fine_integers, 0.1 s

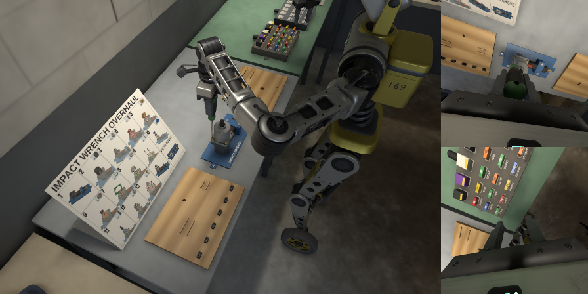R 329 -430 190, 0 0 -100, -77 -64 0, 46. L 436 319 247, 0 0 -100, 9 -100 0, 32. Base. Camera 126 927 911, 26 -56 -79, -91 -42 0
32891,-43017,19013,28417,-13348,61,4570,43637,31912,24715,31357,1418,70,3178,0,0,0

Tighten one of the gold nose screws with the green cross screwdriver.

32891,-43020,19008,28419,-13350,65,4570,43680,31811,24767,30114,8942,145,0,-2,-5,1
